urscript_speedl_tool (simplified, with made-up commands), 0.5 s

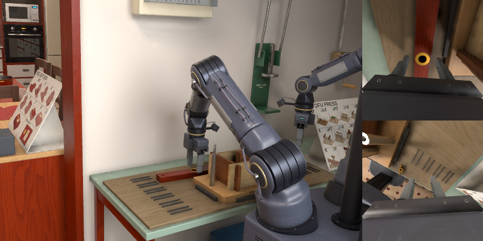R 477 448 1462, 0 100 -1, 36 1 93, 38. L 77 551 1421, 0 100 0, 46 0 -89, 64. Base. Camera 1402, 1 25 97, 100 -5 0

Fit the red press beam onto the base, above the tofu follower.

right: speedl(in_tool([0.000, 0.000, 0.000, 0.00, 0.00, 0.00]), a=5)
right: rq_move(168)
left: speedl(in_tool([0.001, 0.000, 0.036, 0.00, 0.00, 0.00]), a=5)
left: rq_move(200)
set_base([0.000, 0.000, 0.000])
